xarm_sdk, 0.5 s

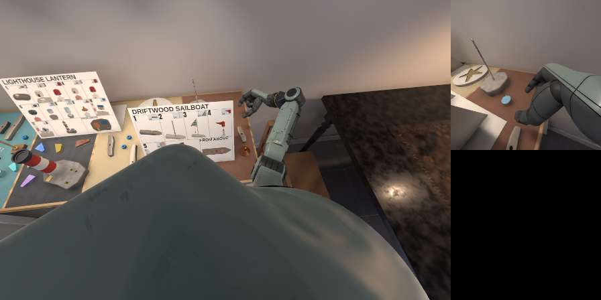R 493 465 105, -64 26 -73, 38 93 0, 36, tips 19 18 149, 19 94 150, 8 53 90, -13 48 80. Base. Head 53 63. Camera 68 51 788, 28 37 -89, 80 -60 0
arm.set_servo_cartesian([493.2, 465.5, 105.1, -179.6, -43.3, 157.6])
arm.set_gripper_position(263)
arm.move_thumb(19.5, 18.4, 148.7)
arm.move_index(19.5, 93.7, 149.9)
arm.move_middle(8.0, 52.6, 89.7)
arm.move_ring(-13.3, 48.2, 80.0)
base.move(0.0, 0.0, 0.0)
head.move(53.0, 62.7)

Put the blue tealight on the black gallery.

arm.set_servo_cartesian([483.4, 505.3, 84.3, -180.0, -44.0, 166.2])
arm.set_gripper_position(262)
arm.move_thumb(19.5, 18.3, 148.7)
arm.move_index(19.4, 93.4, 149.8)
arm.move_middle(8.0, 52.7, 89.2)
arm.move_ring(-13.2, 48.2, 79.5)
base.move(0.1, 0.0, 0.0)
